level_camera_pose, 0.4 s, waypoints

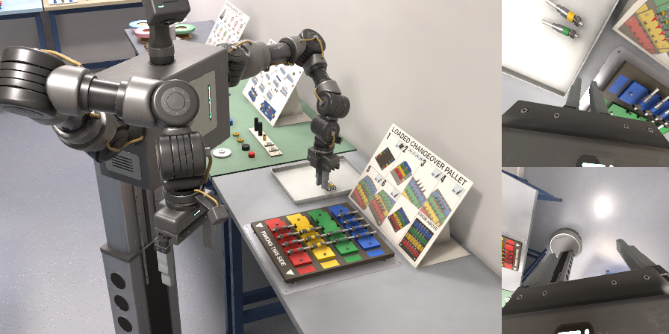R -117 645 820, 0 100 0, -52 0 -85, 110. L 229 1025 1709, 0 100 0, 58 0 -81, 17. Base. Camera 1107, -1 49 87, 100 1 0
R471661455500600500448500415110 L557756677500600500558500419017 B500500500

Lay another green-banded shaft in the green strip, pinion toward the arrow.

L561759692500600500600500497017
